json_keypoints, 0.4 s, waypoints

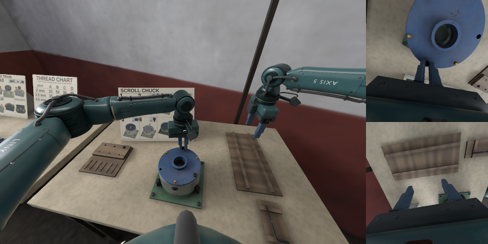R 508 -272 201, 0 0 -100, -100 4 0, 71. L 473 9 127, 0 0 -100, -13 99 0, 11. Base. Camera 116 2 522, 80 2 -60, 2 -100 0
{"right": {"points": [507.7, -271.8, 321.4, 553.9, -273.7, 201.6, 462.6, -270.3, 201.2]}, "left": {"points": [473.7, 9.8, 247.2, 471.2, 24.7, 127.2, 475.2, -5.8, 127.3]}, "base": [0.0, 0.0, 0.000]}

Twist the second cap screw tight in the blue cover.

{"right": {"points": [507.8, -271.8, 320.6, 554.1, -273.8, 200.9, 462.9, -270.3, 200.3]}, "left": {"points": [473.8, 8.8, 250.6, 480.3, 16.3, 130.6, 466.2, 2.1, 130.7]}, "base": [-0.1, 0.1, 0.000]}
